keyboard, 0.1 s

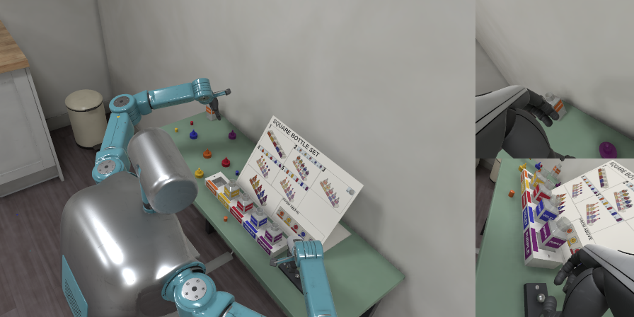R 226 1050 718, 0 100 0, 7 0 100, 11, tips 18 28 106, 17 65 108, 6 43 74. L -30 952 1365, 34 94 8, 26 -1 -97, 59, tips 15 -10 124, 21 -84 125, 4 -83 125. Base. Camera 1092, 4 66 75, 100 -6 0

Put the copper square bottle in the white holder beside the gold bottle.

L> a4 f3 w22 q4 l1
